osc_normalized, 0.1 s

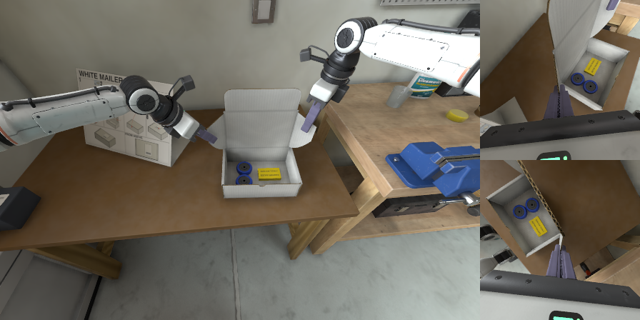R 618 -215 194, 9 10 -99, 78 -62 1, 2. L 601 88 163, 39 -43 -81, -75 -66 -1, 2. Base. Head 0 49. Camera 148 -1 575, 66 0 -75, -1 -100 0

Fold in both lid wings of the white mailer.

[-0.020, 0.018, -0.003, -0.001, -0.005, -0.154, 0.95, -0.019, -0.029, -0.003, 0.000, -0.005, 0.156, 1.00, 0.000, 0.000, 0.000, 0.000, 0.000]
